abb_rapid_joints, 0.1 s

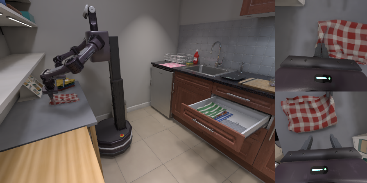R joints 56 48 -79 103 -54 -14 43, 463 -93 891, 15 41 -90, 99 -6 14, 60. L joints 54 41 -79 84 -46 -4 34, 525 83 854, 17 -51 -84, -98 -11 -14, 3. Torso joints 813. Base. Camera 244 1408 1356, -37 -84 -39, -91 41 -2
T_ROB_R: MoveAbsJ [56.4,48.4,-79.3,102.6,-54.4,-14.0,43.4], vmax, fine, tool0;
T_ROB_R: g_MoveTo 59.6;
T_ROB_L: MoveAbsJ [54.1,41.2,-78.9,84.2,-46.2,-4.0,33.5], vmax, fine, tool0;
T_ROB_L: g_MoveTo 2.8;
Set_torso [812.8];
Set_base [0.0,0.0,0.0];

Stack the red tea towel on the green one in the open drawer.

T_ROB_R: MoveAbsJ [56.3,47.8,-79.3,101.6,-54.0,-13.5,42.9], vmax, fine, tool0;
T_ROB_L: MoveAbsJ [54.1,41.1,-79.0,83.9,-46.3,-3.7,33.2], vmax, fine, tool0;
T_ROB_L: g_MoveTo 5.2;
Set_base [-0.1,0.0,0.0];
